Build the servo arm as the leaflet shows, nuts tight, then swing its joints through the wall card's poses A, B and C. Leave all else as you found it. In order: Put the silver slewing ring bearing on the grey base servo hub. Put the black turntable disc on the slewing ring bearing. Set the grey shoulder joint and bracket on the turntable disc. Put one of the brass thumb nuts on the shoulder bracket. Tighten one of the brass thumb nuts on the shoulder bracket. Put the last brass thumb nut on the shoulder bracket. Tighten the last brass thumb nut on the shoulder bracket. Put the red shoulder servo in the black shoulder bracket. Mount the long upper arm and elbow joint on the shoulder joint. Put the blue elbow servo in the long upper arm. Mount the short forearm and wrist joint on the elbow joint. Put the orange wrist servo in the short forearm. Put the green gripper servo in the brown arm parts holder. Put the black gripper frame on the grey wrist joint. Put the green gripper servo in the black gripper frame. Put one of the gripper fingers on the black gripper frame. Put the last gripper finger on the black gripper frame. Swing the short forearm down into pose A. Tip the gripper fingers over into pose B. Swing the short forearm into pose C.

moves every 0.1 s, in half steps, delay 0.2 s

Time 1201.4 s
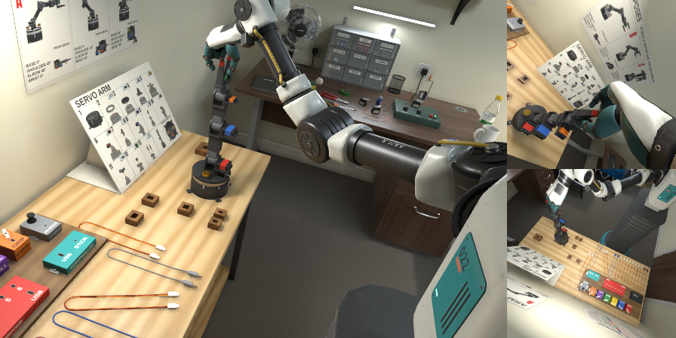C532 R492582493508593536403499522018t515524624i515570625m507543573r490541564l478540557e553582423

Rl501500501
R501492496m500501501r500500501l501500501
R501478496
R501462494502500499500l500499501
R502452490509500498500
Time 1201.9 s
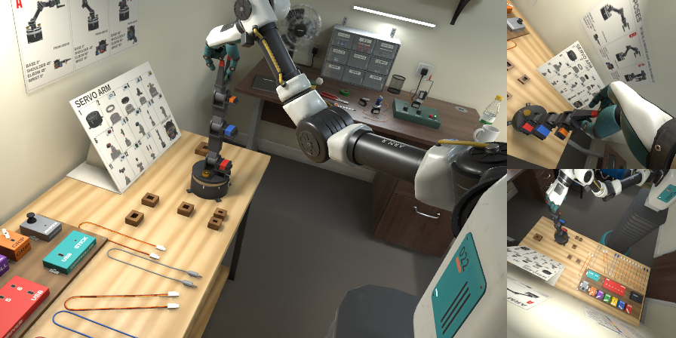C532 R492580493508593536403499522018t515524624i515570625m506543574r490540566l479540559e552581423

R500458484515500495500
R498476475522502493500
R496494466527502492500
R495514462530502493500
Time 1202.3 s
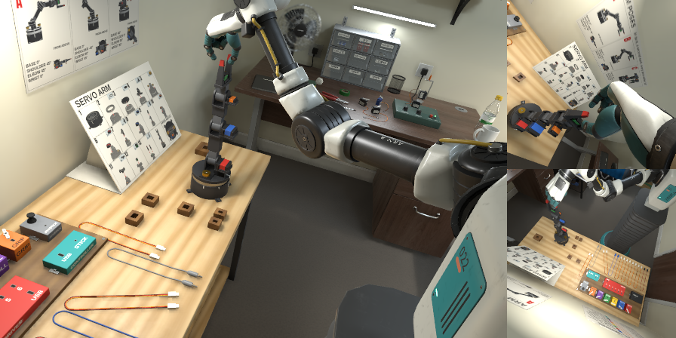C532 R492573491510589544403500522018t515524624i515570625m506544574r490540566l478539559e549580421

R495524460533502491500
R498534458535502490500
R500538459537502490500
R501542461537502490500
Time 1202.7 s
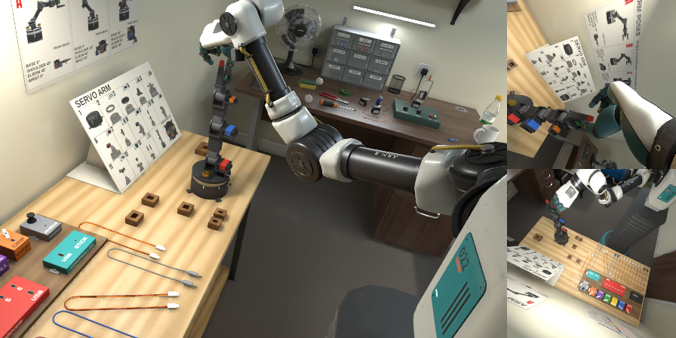C532 R491578483517574565403501524018t515524624i515570625m506544574r490540566l478539559e549594415

R504542464537502490500
R505542468538502488500
R505546468538504488500
R505546470537504490500
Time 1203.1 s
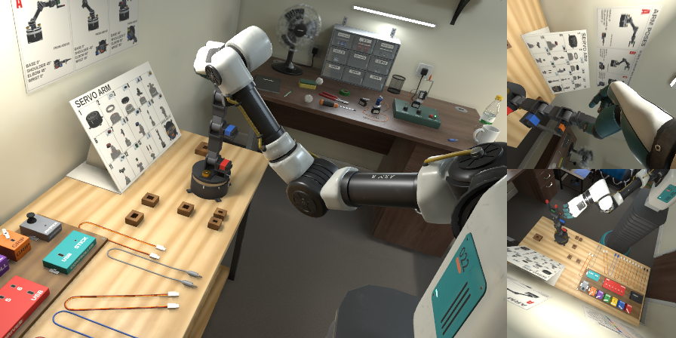C532 R491586478522556580403501525018t515524624i515570625m506544574r490540566l478539559e553609406

R507546471537502490500
R506544473537502490500
R508546473538502488500
R508546473540502489500
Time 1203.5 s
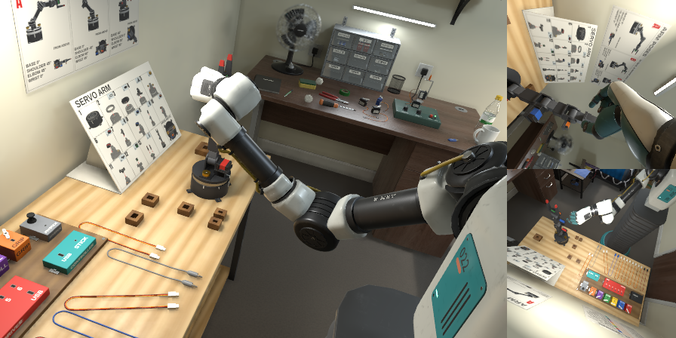C532 R492596472527529592404502528018t515524624i515570625m506544574r490540566l478539559e559621395

R509548471540502489500
R507548471537502490500
R506548473537502490500
R506546473539502491500
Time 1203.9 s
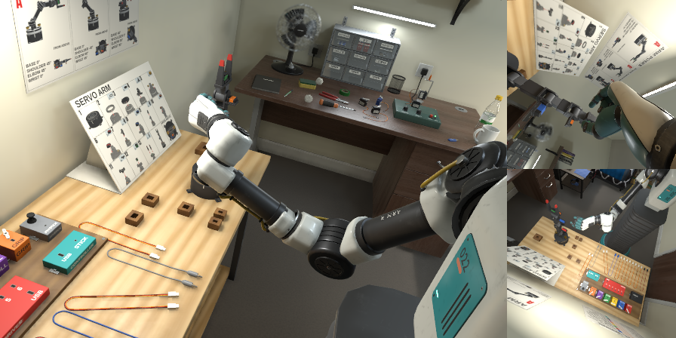C532 R494605467530502595405501530018t515524624i515570625m506544574r490540566l478539559e568630387

R508544473539502491500
R506542473537502490500
R506538475533502489500
R505528479527502492500
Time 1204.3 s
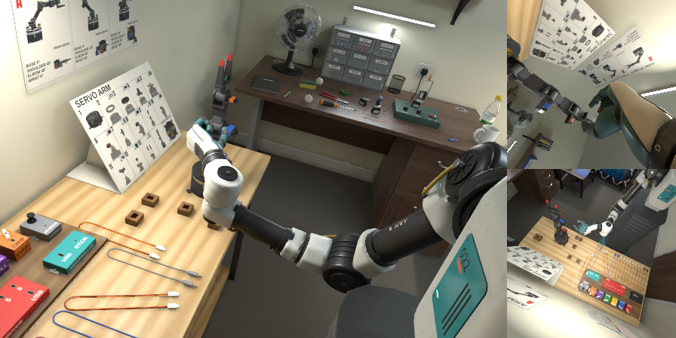C532 R495612462531478593405500531018t515524624i515570625m506544574r490540566l478539559e575633384

R504518484519500496500
R502504492511500498500
R501498496
hold
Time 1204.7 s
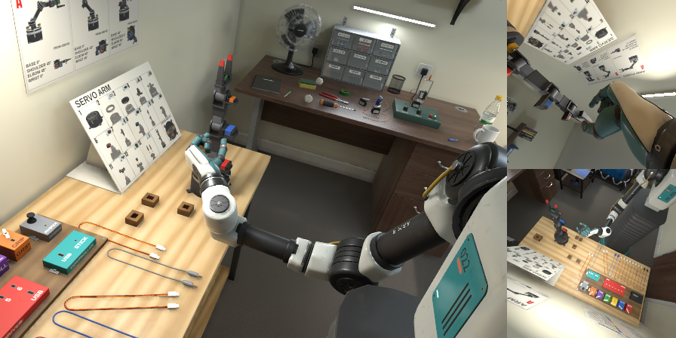C532 R495617459530465589405500532018t515524624i515570625m506544574r490540566l478539559e577634383

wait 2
Rt500496501i500506501m500500505
Rt499484502i502518502m499503522
Rt500474501i505527501m498525543
Rt500472498i505525498m500557543
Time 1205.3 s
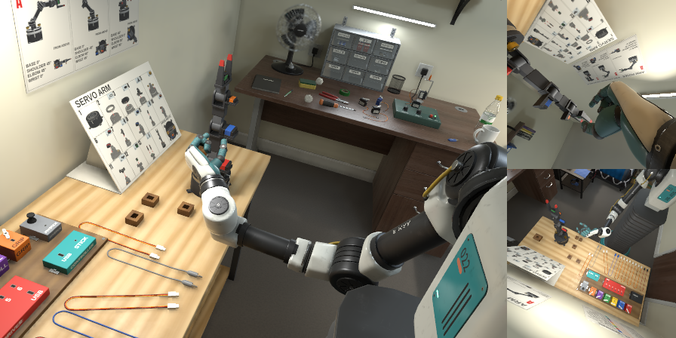C532 R495617459530464588405500532027t515518626i516578627m506543582r490540566l478539559e577634383

Rt501479497i506518497m501558526
Rt500488497m502532506
Ri503506498m501514499
hold
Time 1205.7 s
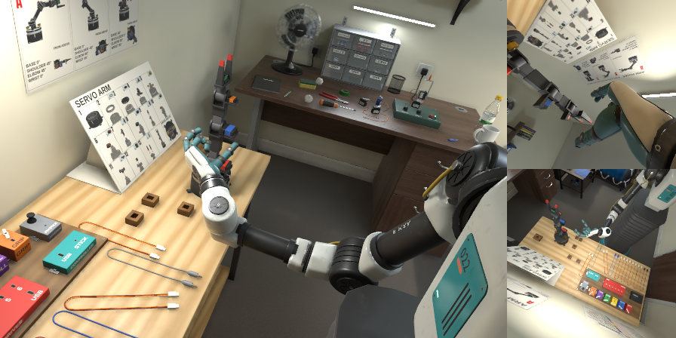C532 R495617459530464588405500532096t515489623i523603625m506601625r490540566l478539559e577634383

hold
Rm500501500 B501496500
B505485502
B509470503
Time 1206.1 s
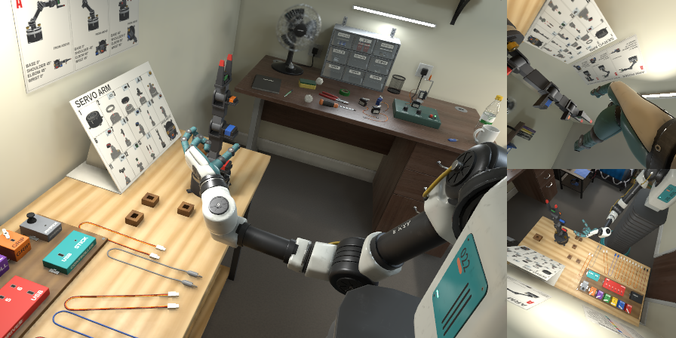C532 R495616459530464588405500532096t515488623i523603625m506606625r490540566l478539559e577634384

B513458504
B516451505
B516451505
B513458504
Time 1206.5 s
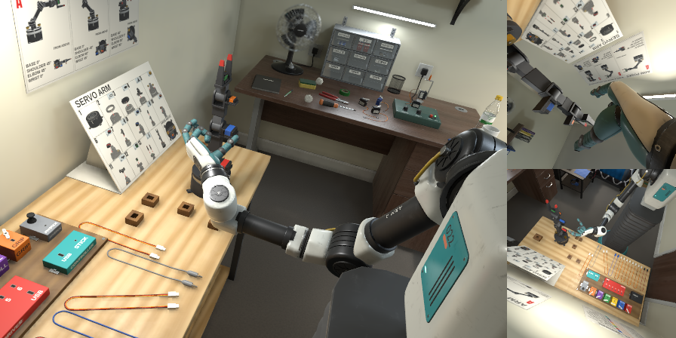C532 R493616475529464589405500531096t515488623i523603625m506606625r490540566l478539559e576634401

B509470503
B504486502
hold
hold
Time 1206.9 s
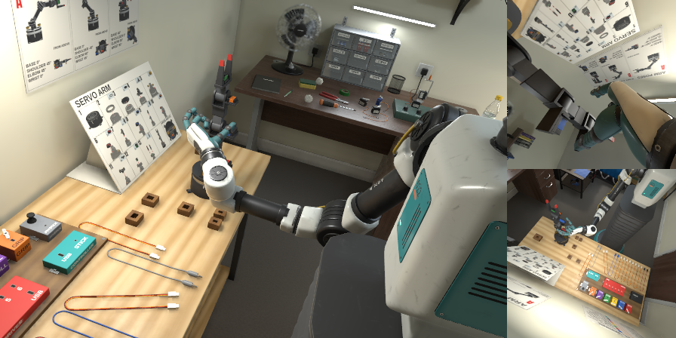C532 R491617489528464589405500530096t515488623i523603625m506606625r490540566l478539559e575634414

hold
hold
hold
hold
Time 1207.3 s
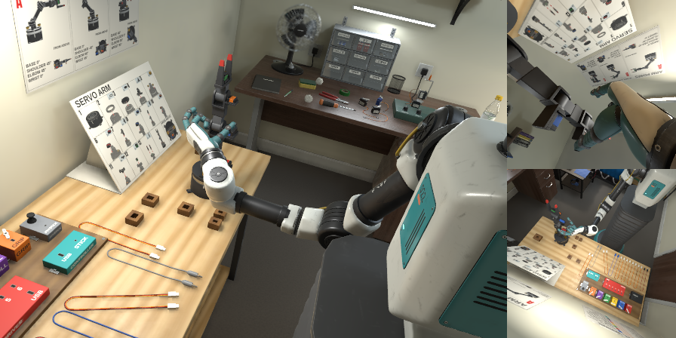C532 R491617488528464589405500530096t515488623i523603625m506606625r490540566l478539559e575634414

hold
R501494494
hold
hold
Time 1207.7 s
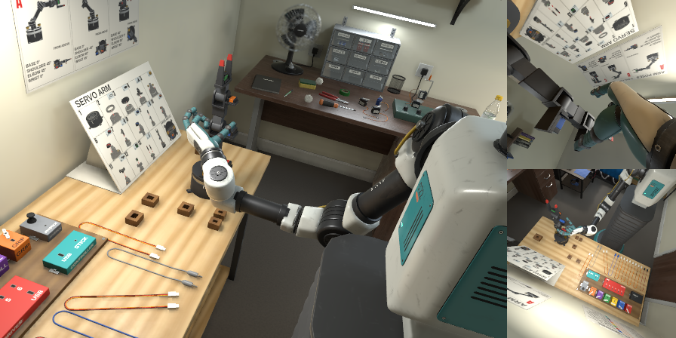C532 R491617488528464589405500530096t515488623i523603625m506606625r490540566l478539559e575634414

hold
hold
hold
hold
hold
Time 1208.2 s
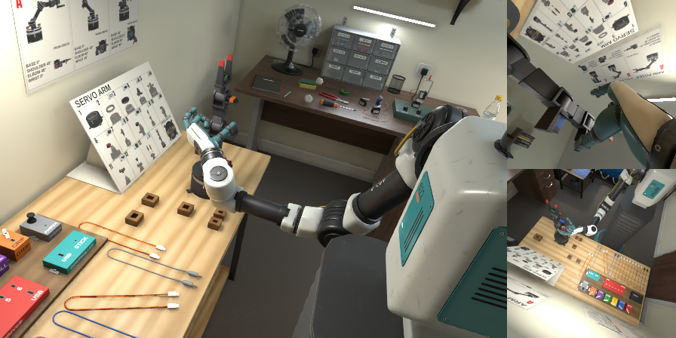C532 R491617488528464589405500530096t515488623i524604625m506606625r490540566l478539559e575634414

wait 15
R503492505t500509501i500495500m500494500
R505490514t500515501i500489500m500488500
R505488522t500515501i500490500m500487500
R505488524t500513500m500487500
R508486527t500507500i500492499m500488500
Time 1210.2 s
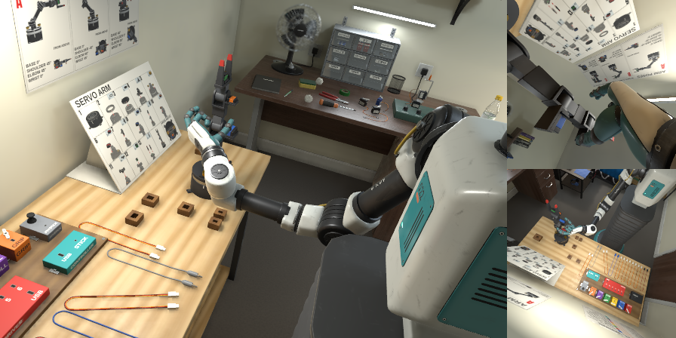C532 R492616491528464589405500530078t515501624i523593626m506595625r490540566l478539559e576633416

R510484529t500506500i500496499m500495500
R511482531i500496500m500496500
R510482529t500503500m500499500
R506488518t500507500i500496500m500496500r500500499l501500499
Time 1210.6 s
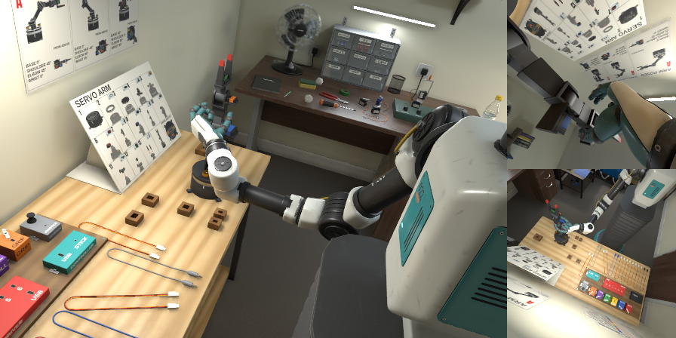C532 R493613497528464589405500530062t515509624i523587625m506585625r490540566l478539559e577632420

Rt500502500i500498500m500499500r500499500l501500500
Rt500498500i500498500r500500501
Rt500504500i500494500m500495500r500500501l500500501
Rt500511500i500488500m500488500
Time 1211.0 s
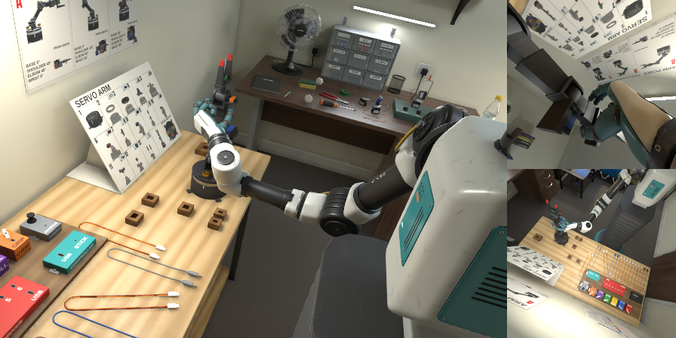C532 R494612500528464589405500530057t515512624i523584625m506583625r490540566l479539559e577631422

Ri500488500m500488500
Rt500510500i500488500m500488500
Rt500497500i500488500m500488500
Rt500503499i500500499m500499499r500500499
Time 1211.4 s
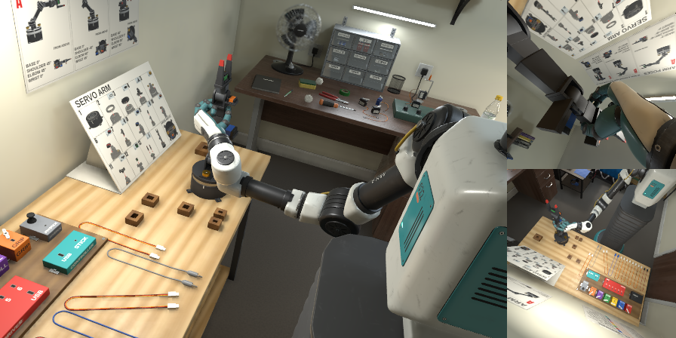C532 R494612499528464589405500530035t515521625i524570626m506570626r490540566l479539560e577631422

R502496499t501514497i499498499m500497498r500500497l500501498
Rt502524494i499495497m500495496l501500497
Rt502523494i499492498m500492497r500500497l501500497
Rt502523494i499488497m499488496r500500497l501501497
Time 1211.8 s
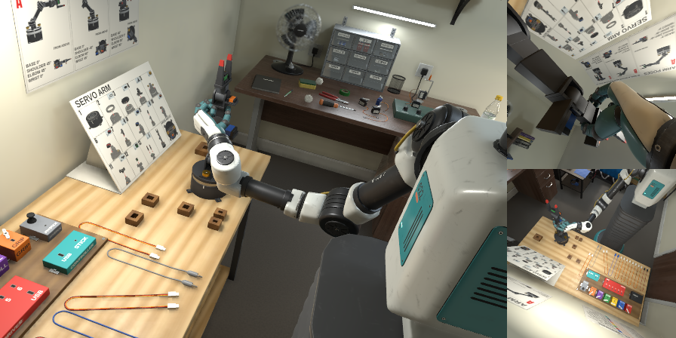C532 R494612500528464589405500530033t515523624i523571625m506571625r490540564l479539558e577631422

Rt502521495r500500497l501500497
Rr500500497l500500498
Ri499489498r500500497l500500498
hold
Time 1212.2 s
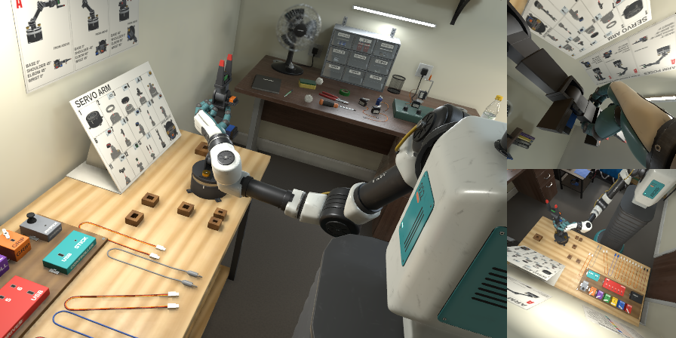C532 R494612500528464589405500530033t515522624i523570625m506570625r490540559l479540554e577631422

R502496500496500501500t502523494r500501497l500501498
R504494507489500504500
R508492518478500507500
R513492532469500509500r499501499l500501499
R515494541465500510500
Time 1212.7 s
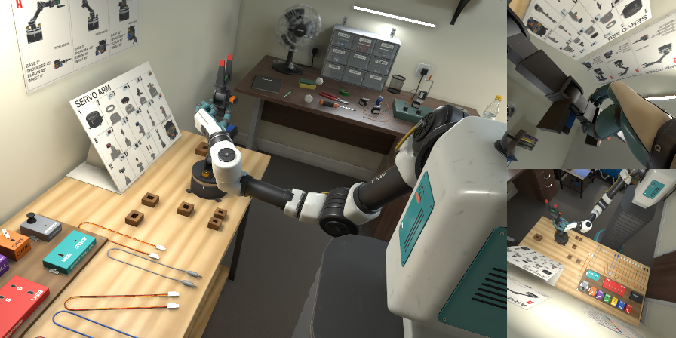C532 R495612501529472592405500530033t515522624i523570625m506570625r490541557l479540552e577631422

R515496543462500512500
R515498541460500511500r500502499
R513498540460498513500
R513502540460498511500
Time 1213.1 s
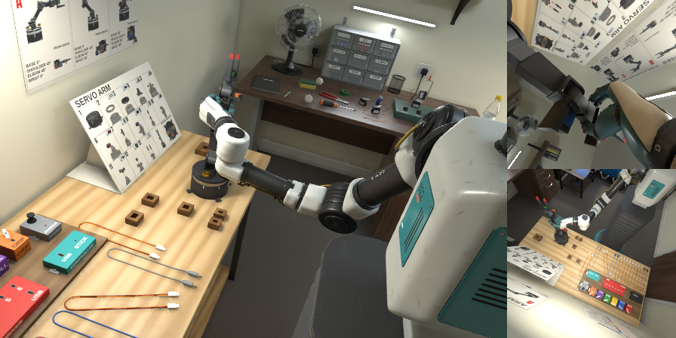C532 R497613509530499595405500530033t515522624i523570625m506570625r490542556l478541551e576629426

R514504538462498512500
R512506538460500511500
R511508540460500511500
R511510540460498511500
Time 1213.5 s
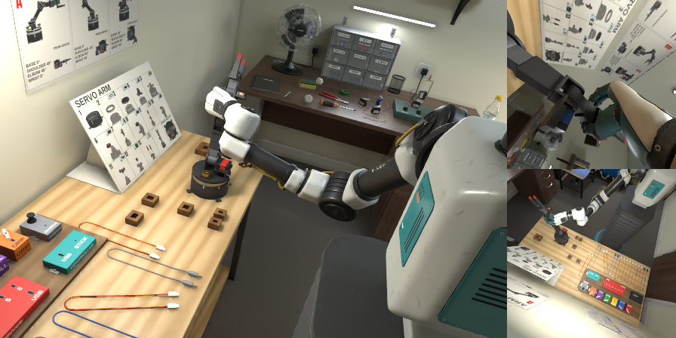C532 R500616517528527592404500529033t515522624i523570625m506570625r490543556l478541551e577624434

R512512538460498511500
R510514537460498511500
R510516537460500511500
R510520535460500513500
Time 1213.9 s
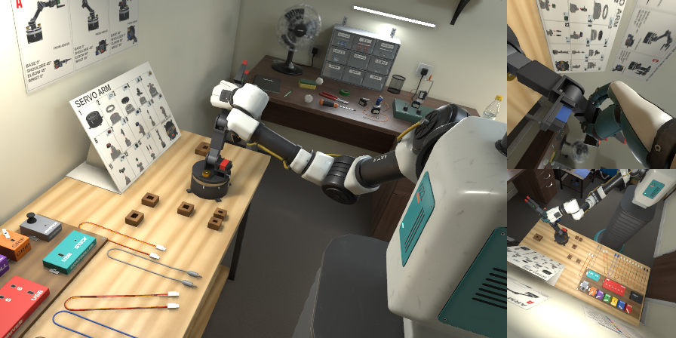C532 R502620524524553581404500528033t515522624i523569625m506569625r490543556l478541551e579617442

R509522533460500513500
R509524533460498511500
R509524533460498511500
R507526530460500511500
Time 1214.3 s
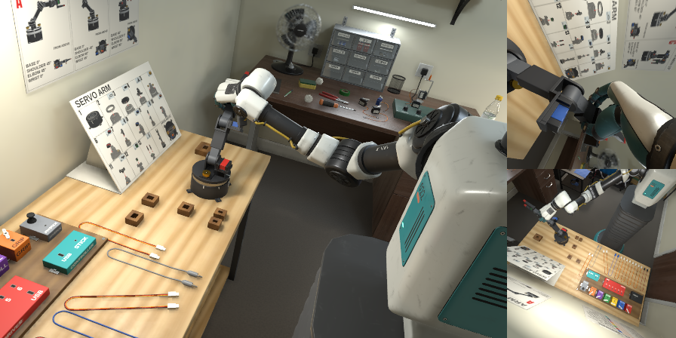C532 R503626530518575564404500527033t515522624i523569625m506569625r490543556l478541551e580610450

R506528528462500512500
R507530524462500512500
R507530524462498512500
R506526520467500509500
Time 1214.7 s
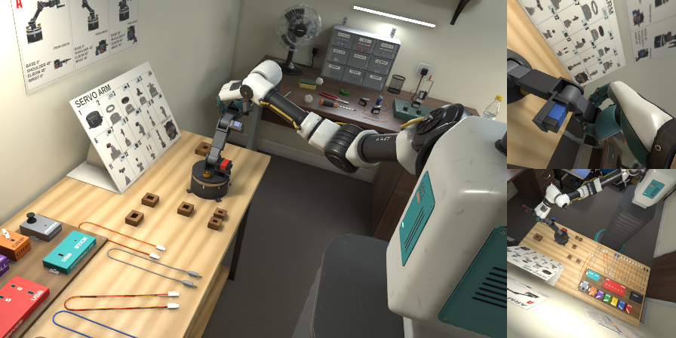C532 R504632535511591541404500527033t515522624i523569625m506569625r490543556l478541551e578603454

R503520513476500507500
R501512504485500505500
hold
hold
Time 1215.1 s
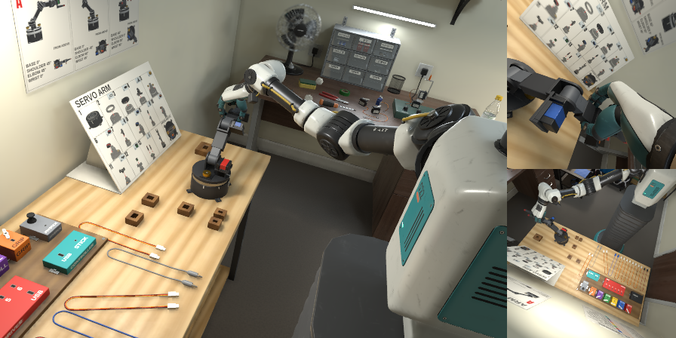C532 R505637537506597523404500526033t515522624i523569625m506569625r490543556l478541551e571596456

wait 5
Rt501523494m500490497
hold
hold
R499484487507500498500
R496468474515500495500
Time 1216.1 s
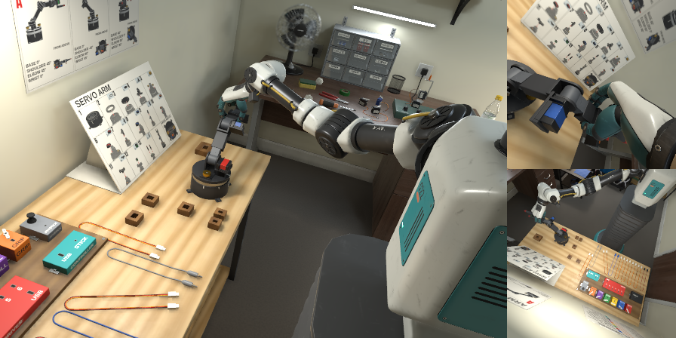C532 R505638537506597523404500526033t515522624i523569625m506569625r490543556l478541551e571596456

R491454459522500495500
R486444445526500494500
R485446435528498494500
R482452428529498492500
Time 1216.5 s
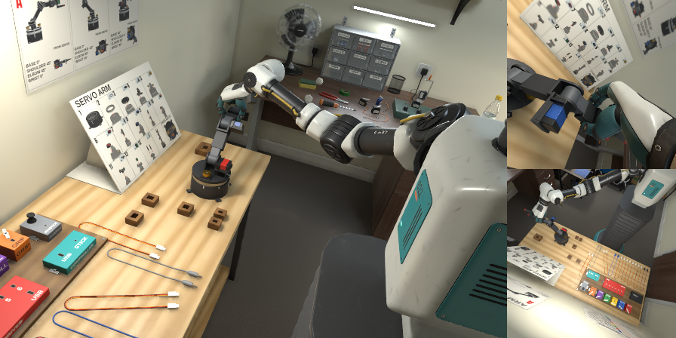C532 R504633534509594533404500527033t514522624i523570625m506570625r490543556l478541551e578602455

R481464426527500492500
R479474423527500492500
R479482423527500492500t508523494
R480490421527498490500
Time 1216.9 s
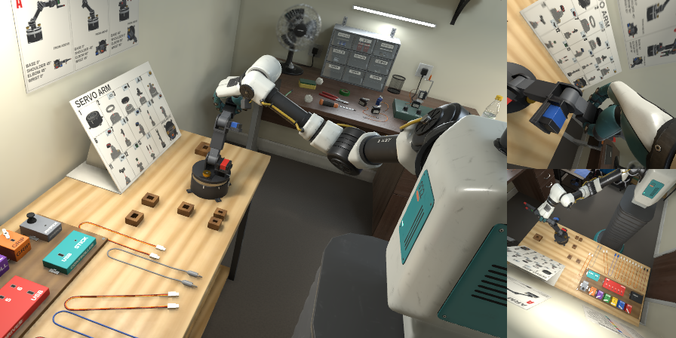C532 R501623523514584552404499527033t510522624i523570625m505570625r490543556l478541551e580609451

R478500419525498490500
R478506419527500490500t510523494i499489497
R480514421527500490500
R479520423529500490500t511523494
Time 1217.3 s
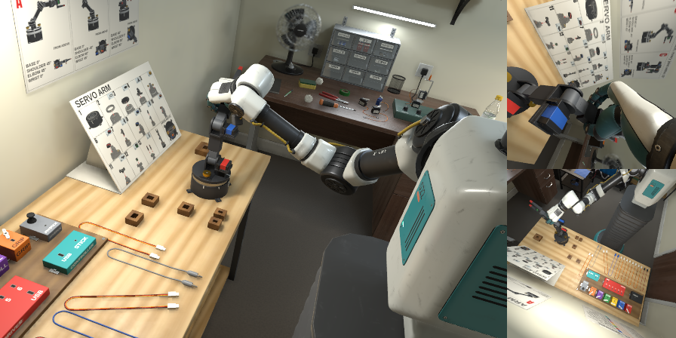C532 R496619507518569570403499526033t510522624i523570625m505570625r490543556l478541551e574619439

R481528426529500490500
R483534432527500490500
R486534445523500491500
R491528461518500494500
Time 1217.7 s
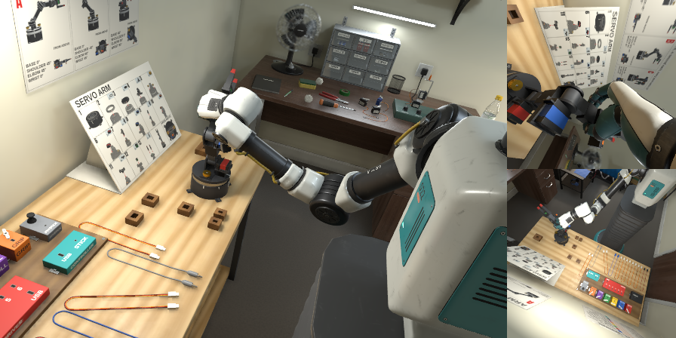C532 R493622494522552582403500526033t511522624i523569625m506570625r490543556l478541551e569629421

R495518478t511524494
hold
hold
hold
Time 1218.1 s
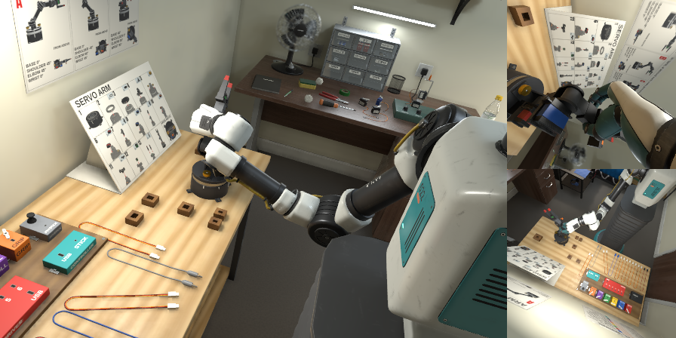C532 R491624489523544587403500526033t511522624i523569625m506569625r490543556l478541551e569632414

Rt512524494
R499496498500500500500
hold
R500498498
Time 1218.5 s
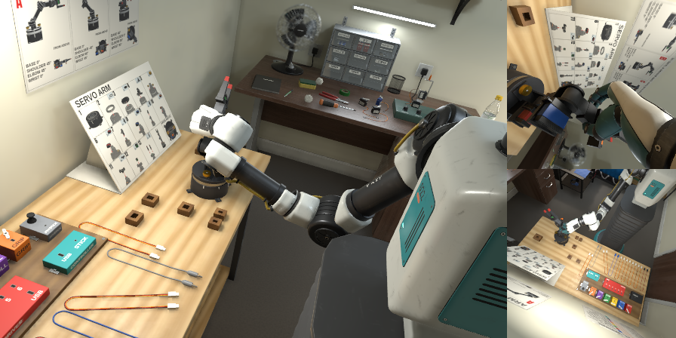C532 R491625490523545587403500526033t512522624i523569625m506569625r490543556l478541551e569632414

hold
R500496498500500500500
hold
hold
hold
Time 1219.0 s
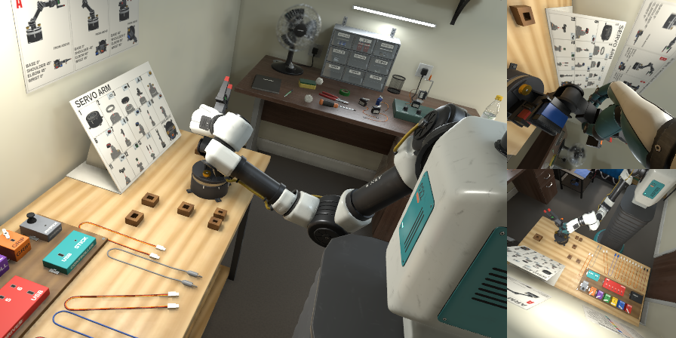C532 R491624490523545587403501525033t514522624i523569625m506569625r490543556l478541551e569632415

hold
R500496498500500500500
Rt511524493
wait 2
Rt507516497i499493499m500493498
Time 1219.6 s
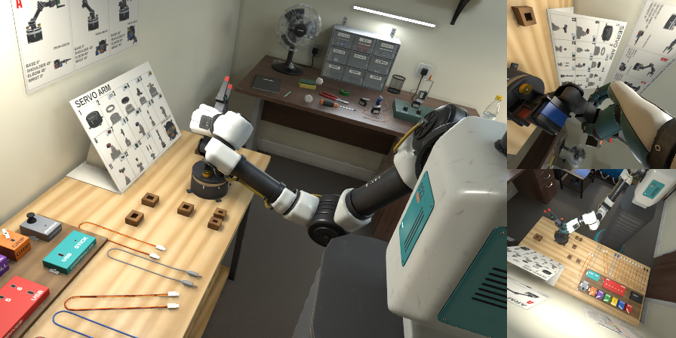C532 R491624490523545586403502525033t515521624i523570625m507569625r490543556l478541551e569632415

Rt501504500i500498500m500498500
Rt500498500i500501500m500501500
Rt500497500i500503500m500504500
Rt501494500i500507500m500508500r500499501l500500501
Rt501488500i500513500m500513500r500498504
Rt501491500i500510500r500499503l501498505
Rt500496500r500499506l500499503
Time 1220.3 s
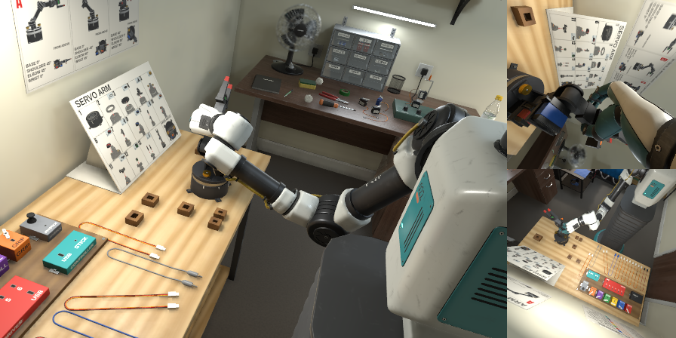C532 R491624490523545586403502525044t515516625i524575626m507576626r490542557l478541552e569632415

Rm500501500r500499505l501498504
Rr500500504l501498503
Rr500500502l501499503
Rr500500502
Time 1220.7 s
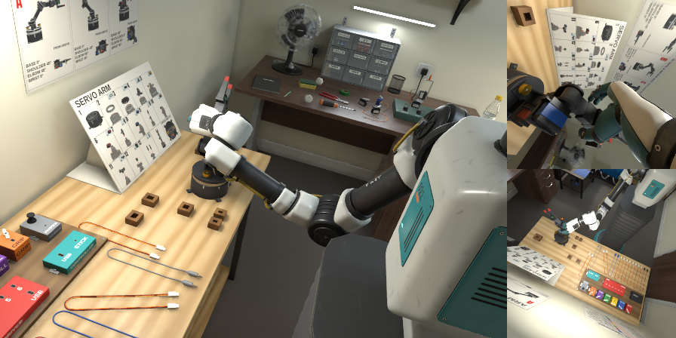C532 R491624490523545586403502525059t515510625i524583626m507584626r490541563l479539556e569632415

hold
Rl500500501
Rr500500501
hold
R498494483500502500500
R494490464
R489480450500502502500
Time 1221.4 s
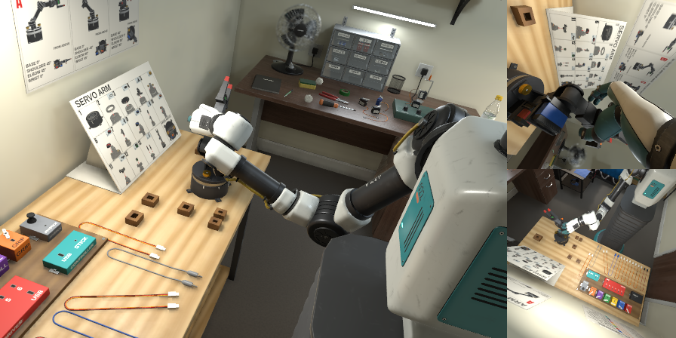C532 R491624489523545586403502525059t515510625i524583626m506583626r490541566l479539559e568632414

R490464448497502503500t500502500i500498500m500498500
R497446462491500504500t500503500
R502428482485500505500t500501500i500499500
R511412507478500505500t500511500i500488500m500487500
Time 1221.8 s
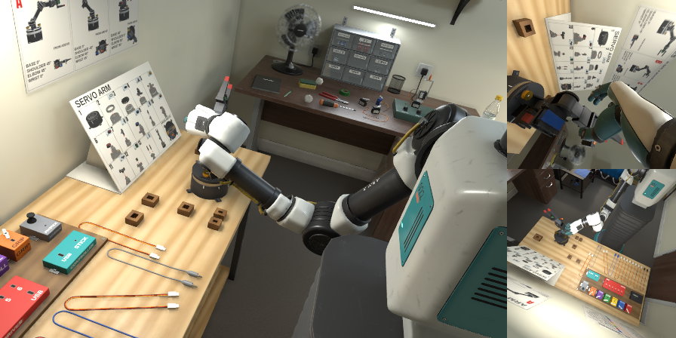C532 R489620481524546585404501526057t515511625i524582626m506582626r490541566l479539559e563632407

R516394527474502506500t500504500i500494500m500494500
R519394548472500506500t500504500i500495500m500494500
R517400566471500508500t500504500i500494500m500494500
R512420569474500506500i500494500
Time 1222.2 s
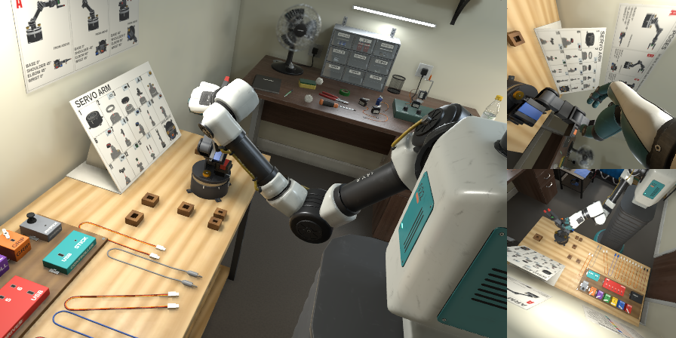C532 R491603483522560577404501526042t515517625i524574626m507574626r490541566l479539559e555623421

R508434560478502505500t500505500i500494500m500494500
R505454540485502505500t500505500i500494500m500494500
R505470524489500504500t500506500i500494500m500494500
R505492515493500502500t500506500i500494500m500494500
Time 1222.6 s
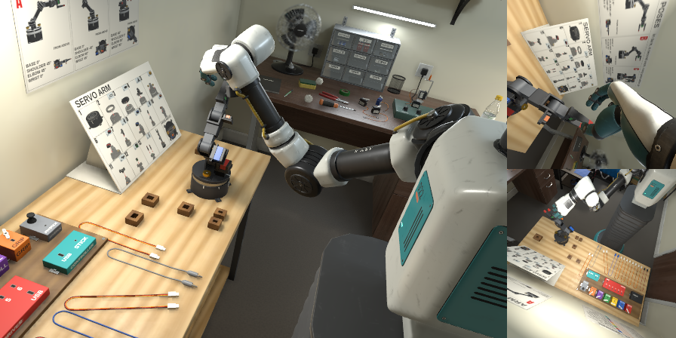C532 R493589496519573566404502527031t515522625i524568626m506567626r490541566l479539559e553609438

R506506518t500506499i500494499m500493499
R505512514t500506499i500494499m500494499
Rt500505500i500494500m500494500
R502498499t500504500m500495500
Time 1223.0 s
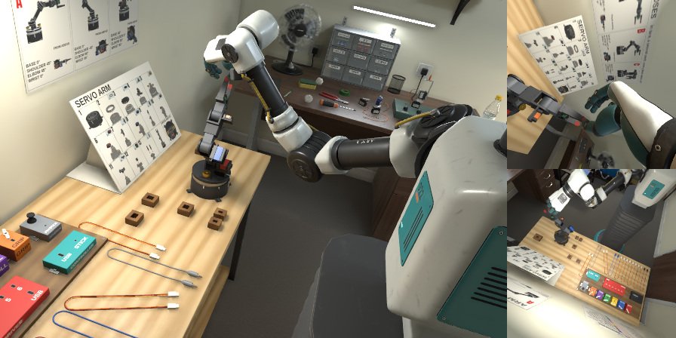C532 R494588500518576562404501527013t515530624i524559625m506558625r490541566l479539559e556607442

Rt500504500i500496500m500495500
Rt500505500i500494500m500496500
Rt500505500
R502502500t500505500
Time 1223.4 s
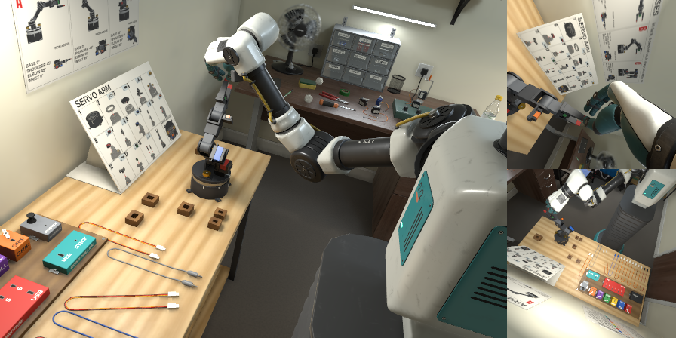C532 R494589501518576562404501527004t515534624i524554626m507552625r490541566l479539559e557607442

R504510507t500505500
R506516516498500501500t500505500
R509518523493500502500t500503499i499498499m500498499
R511520531487498503500t500508497i499496498m499496498r500500498l500501499
